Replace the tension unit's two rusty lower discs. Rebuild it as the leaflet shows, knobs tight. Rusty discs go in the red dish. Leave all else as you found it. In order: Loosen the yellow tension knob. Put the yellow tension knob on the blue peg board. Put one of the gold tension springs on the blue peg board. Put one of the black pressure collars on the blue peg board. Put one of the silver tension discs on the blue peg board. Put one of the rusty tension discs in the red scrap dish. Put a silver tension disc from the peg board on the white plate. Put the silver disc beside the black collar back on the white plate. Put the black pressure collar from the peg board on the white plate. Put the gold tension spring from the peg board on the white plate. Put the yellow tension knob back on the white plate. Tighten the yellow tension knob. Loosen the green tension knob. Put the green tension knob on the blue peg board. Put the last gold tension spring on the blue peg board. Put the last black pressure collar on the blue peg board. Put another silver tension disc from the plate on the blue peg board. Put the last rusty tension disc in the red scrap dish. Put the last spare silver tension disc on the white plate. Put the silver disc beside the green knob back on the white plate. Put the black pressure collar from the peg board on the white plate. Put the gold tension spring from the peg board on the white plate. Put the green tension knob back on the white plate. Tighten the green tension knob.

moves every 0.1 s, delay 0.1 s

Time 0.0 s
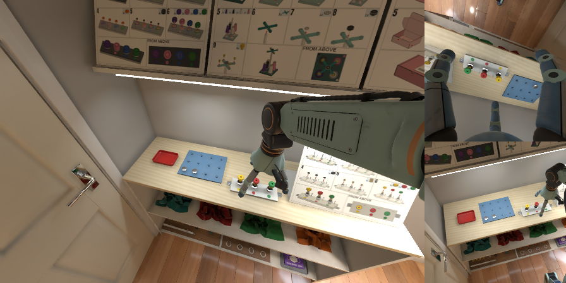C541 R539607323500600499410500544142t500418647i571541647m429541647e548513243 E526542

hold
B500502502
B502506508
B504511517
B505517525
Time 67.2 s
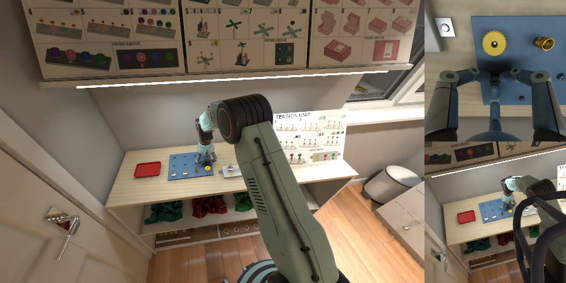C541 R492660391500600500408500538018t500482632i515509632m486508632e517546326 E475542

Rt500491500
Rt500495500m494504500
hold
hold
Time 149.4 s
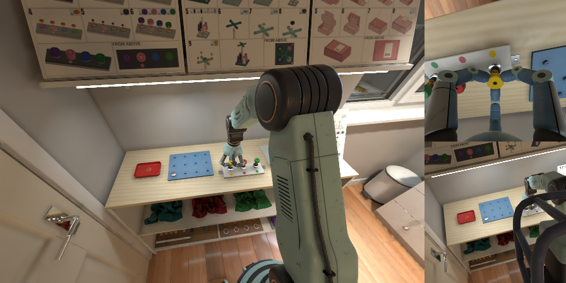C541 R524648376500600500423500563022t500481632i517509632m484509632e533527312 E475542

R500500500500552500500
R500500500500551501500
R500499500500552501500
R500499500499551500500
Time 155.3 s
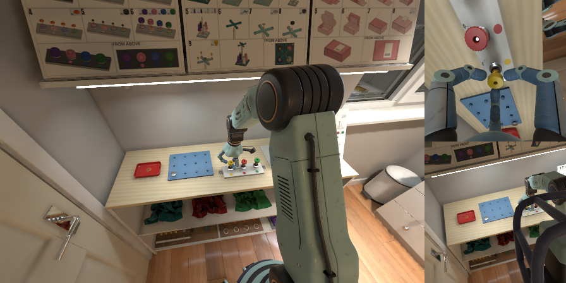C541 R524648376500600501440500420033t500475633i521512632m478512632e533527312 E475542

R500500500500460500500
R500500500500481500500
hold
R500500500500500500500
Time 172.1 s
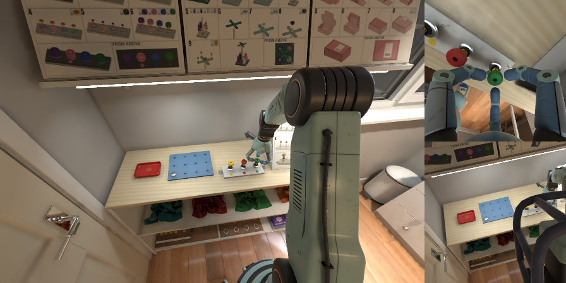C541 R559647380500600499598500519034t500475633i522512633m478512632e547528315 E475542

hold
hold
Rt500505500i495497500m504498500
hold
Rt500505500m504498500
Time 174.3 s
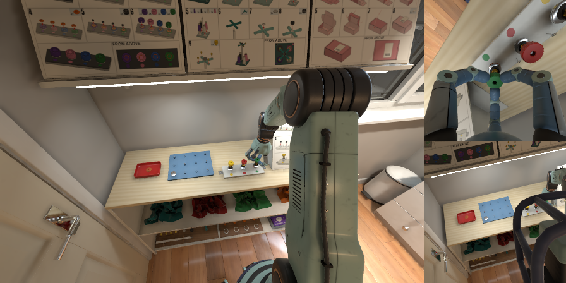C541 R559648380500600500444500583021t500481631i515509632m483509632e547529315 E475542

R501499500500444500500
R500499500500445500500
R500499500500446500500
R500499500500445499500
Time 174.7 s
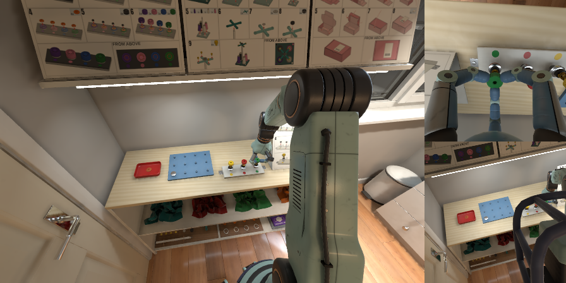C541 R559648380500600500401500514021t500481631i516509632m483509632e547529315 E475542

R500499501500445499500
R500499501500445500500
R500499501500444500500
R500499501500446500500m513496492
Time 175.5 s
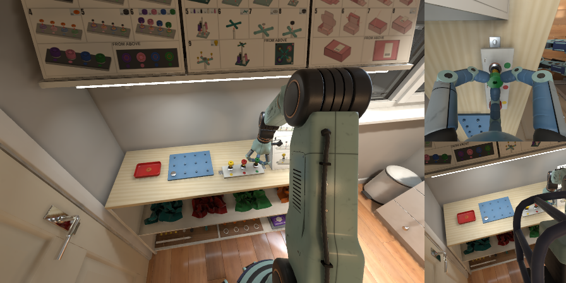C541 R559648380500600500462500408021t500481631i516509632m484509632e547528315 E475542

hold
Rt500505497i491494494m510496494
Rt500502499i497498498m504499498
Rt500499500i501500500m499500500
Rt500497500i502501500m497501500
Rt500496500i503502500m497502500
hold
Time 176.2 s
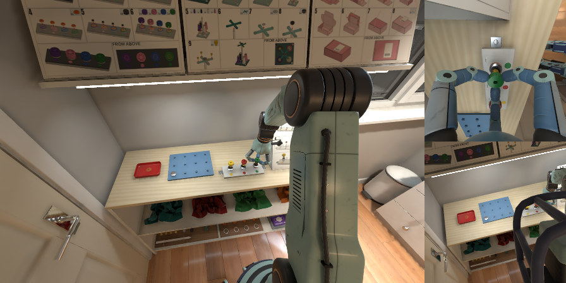C541 R559648380500600500462500408026t500479632i518511633m482511632e547528315 E475542

hold
Rt500499500i502501500m499500500
R500500499500504500500t500499501m499500500
R500500500500522500500
R500500500500541500500
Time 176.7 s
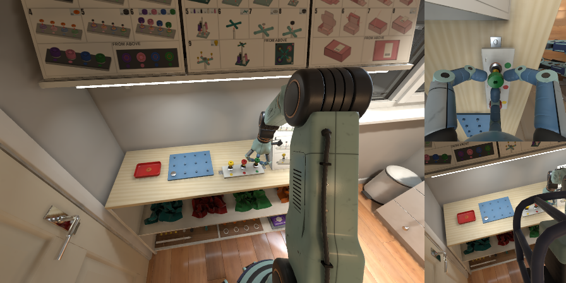C541 R559648380500600500460500409031t500476632i521512632m480512632e547528315 E475542

R500501500499550500500
R500500500500552500500
R500500500500553500500
R500500500500552501500
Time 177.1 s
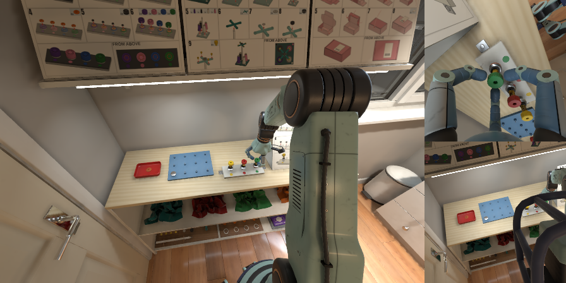C541 R559648380500600500411500455032t500476633i521512633m479512632e547529315 E475542

R500500500500551501500
R500500500500552500500
R500500500500552500500
R500500500500552500500
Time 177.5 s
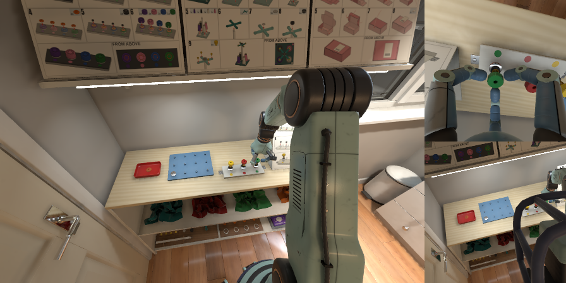C541 R559648380500600500405500531032t500476633i521512633m479512632e547528315 E475542

R500500500500552500500
R500500500500552500500
R500500500500552501500
R500500500500553501500
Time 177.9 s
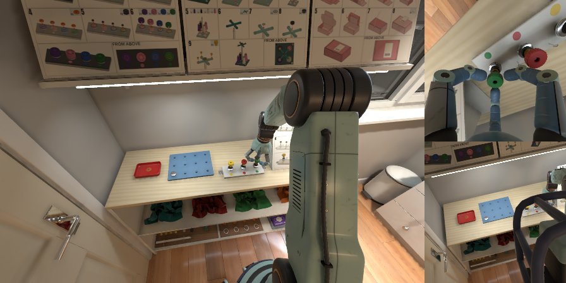C541 R559648380501600500454500589032t500476633i521512633m479512632e547528315 E475542

R500500500500551500500
R500500500500552500500
R500500500500552500500
R500500500500551500500
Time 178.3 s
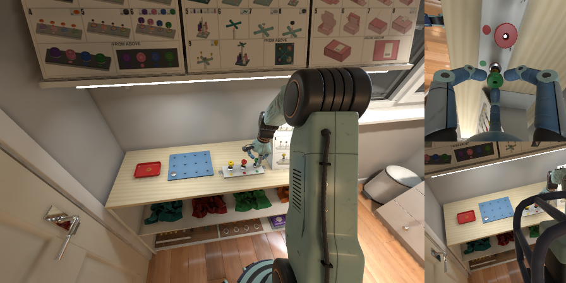C541 R559648380500600500531500595032t500476633i521512633m479512632e547529315 E475542

R500500500500552500500
R500500500500552500500
R500500500500552500500
R500500500501551500500
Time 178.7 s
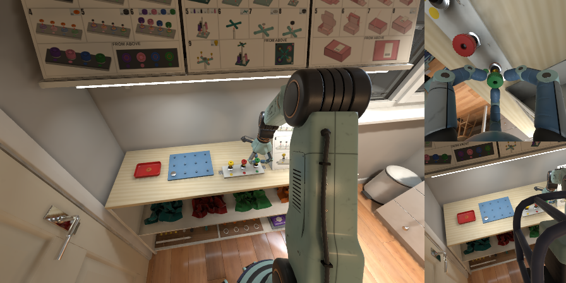C541 R559648380500600499589500546032t500476633i521512633m479512632e547529315 E475542

R500500500501552500500
R500500500500551501500
R500500500500551501500
R500500500500553500500
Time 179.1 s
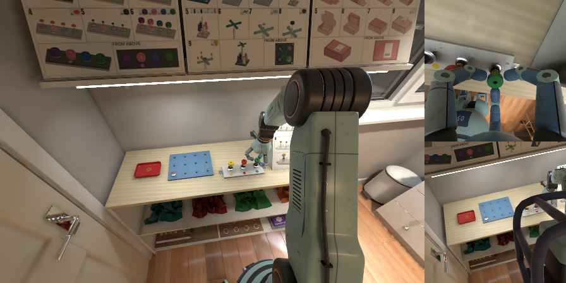C541 R559648380500600500596500471032t500476633i521512633m479512632e547529315 E475542

R500500500500552500500
R499500500500551500500
R500500500500551500500
R500500500500548500500
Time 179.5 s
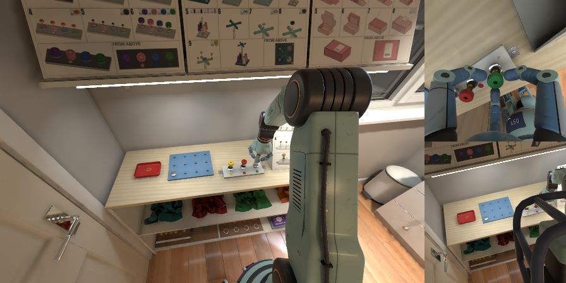C541 R559648380500600500546500411032t500476633i521512633m479512632e547529315 E475542

R500500500500531500500
hold
hold
hold
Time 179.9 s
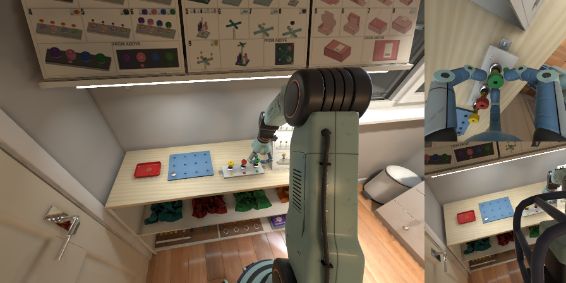C541 R559648380500600500502500400032t500476633i521512633m479512632e547528315 E475542

Rt500505500i496497500m504498500
hold
Rt500505500i496498500
Rt500503500i495498500
Rt500500499i497499498m502499499
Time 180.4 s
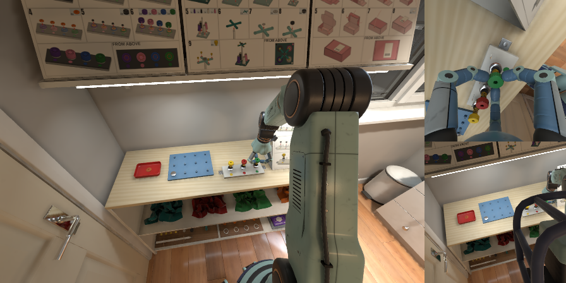C541 R559648380500600500502500400024t500481633i518510633m482510633e547528315 E475542

Rt500502497i494497496m506497496
Rt500503497i494496495m507496496
Rm506497497
R500499500500489500500i495497497
R500499500500468500500m505497497
R500499500500453500500
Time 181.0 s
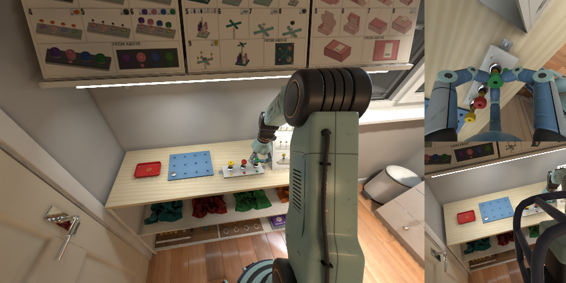C541 R559648380500600500516500401023t500481632i517510632m483509632e547528315 E475542

R500499500500449500500i494496496m506497496
R500499500500447500500t500504498i493496496m507497496
R500499500500449500500t500505497i493495495m508496495
R500499501500449500500
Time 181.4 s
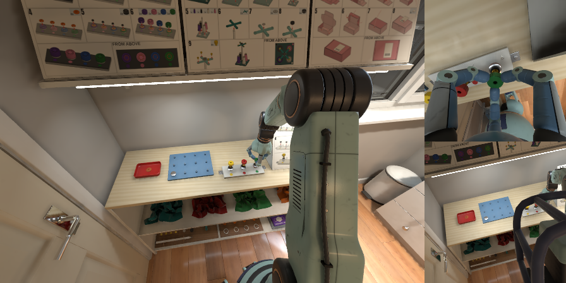C541 R559648380500600500580500440022t500481632i516510632m483509632e547529315 E475542

R500499500500448500500m508497495
R500499500500447500500t500504498
R500499500500448500500
R500499500501449500500
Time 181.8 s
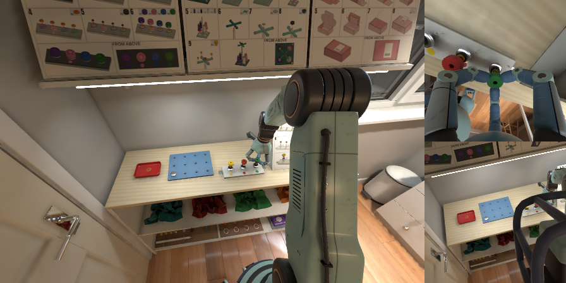C541 R559648380500600499599500514022t500481631i516510632m483509631e547529315 E475542

R500499500501448500500
R500499500500449499500
R500499500500449499500
R500499500500447500500
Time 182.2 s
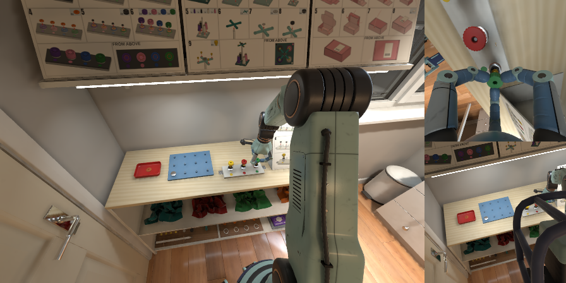C541 R559648380500600500561500580022t500481632i516509632m483509631e547528315 E475542

R500499500500448500500
R500499500500448500500
R500499500500449500500
R500499500500448499500
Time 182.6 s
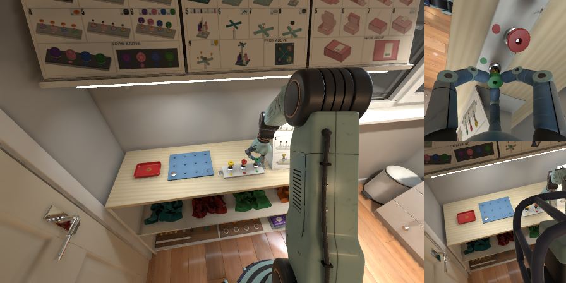C541 R559648380500600500477500597022t500481632i516509632m483509631e547528315 E475542

R500499500500449499500
R500499500500448500500
R500499500500448500500
R500499500500449499500i494494496
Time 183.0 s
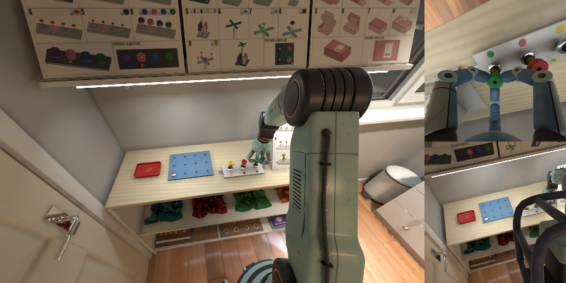C541 R559648380500600500421500561022t500481632i516509632m483509631e547528315 E475542

R500499500500447499500
R500499500500447500500
R500499500500448500500
R500499500500448500500
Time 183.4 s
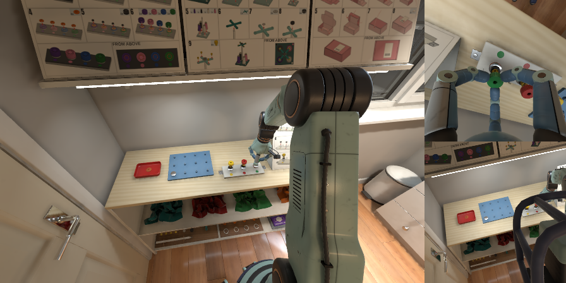C541 R559648380500600500403500478022t500481632i517509632m483509631e547528315 E475542

R500499500500448500500
R500499500500448500500
R500499501500447499500
R500499501500460499500
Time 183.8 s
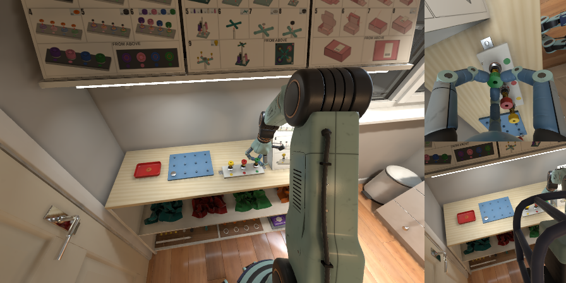C541 R559648380500600500438500421022t500481632i517509632m483509631e547528315 E475542

R500499500500480500500
hold
hold
hold
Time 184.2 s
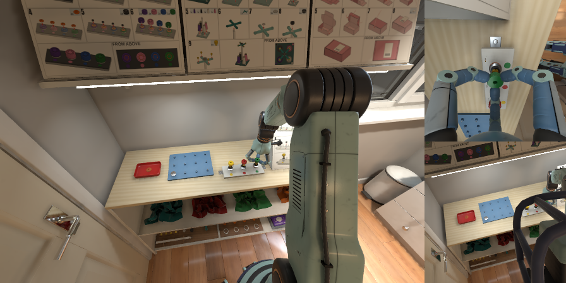C541 R559648380500600500462500407022t500481632i517509632m484509631e547528315 E475542

Rt500502499i496497498m504498498
Rt500501500i499500500m501500500
Rt500498500i502501500m498501500
Rt500496500i503502500m497502500
Ri503501499
hold
Rt500499500i501501500m499501500
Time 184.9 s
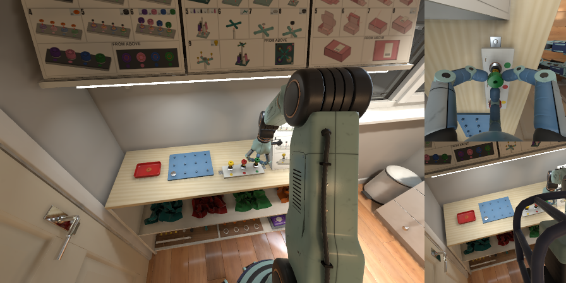C541 R559647380500600500462500408029t500477632i520511632m481511632e547528315 E475542

Rm499501500
R500500500500512500500
R500500500500532500500
R500500500500546500500t500499501m499500501
R500501500500551500500
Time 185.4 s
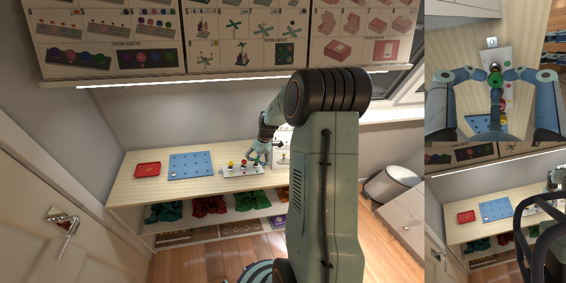C541 R559647380500600500435500424031t500476632i520511632m479512632e547528315 E475542

R500501500500552500500i501501500
R500501500500552500500
R500500500500552500500
R500500500500552501500
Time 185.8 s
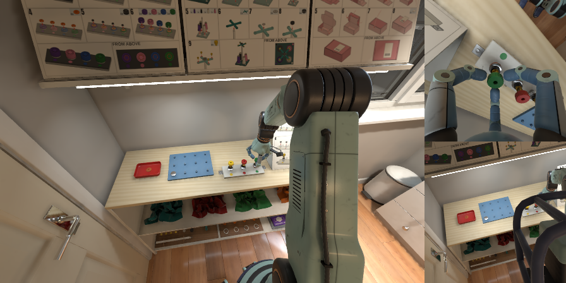C541 R559648380500600500400500492033t500475633i521512632m479512633e547529315 E475542

R500500500500551501500
R500500500500552500500
R500500500500551500500
R500500500500551500500
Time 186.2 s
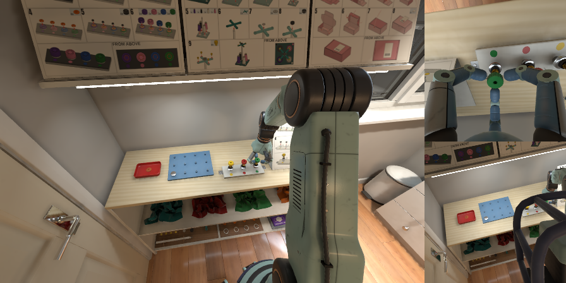C541 R559648380500600500418500557033t500475633i521512632m479512633e547529315 E475542

R500500500500553500500
R500500500500552500500
R500500500500552500500
R500500500500552501500
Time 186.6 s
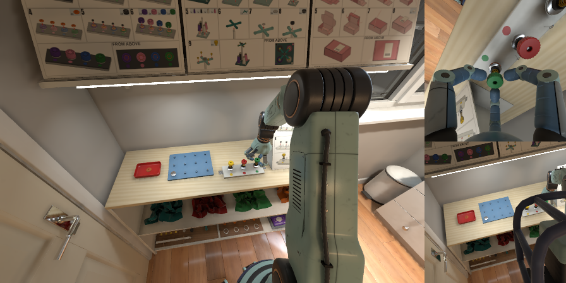C541 R559648380500600500481500598033t500475633i521512632m479512633e547528315 E475542

R500500500500551501500
R500500500500551500500
R500500500500552500500
R500500500500551500500
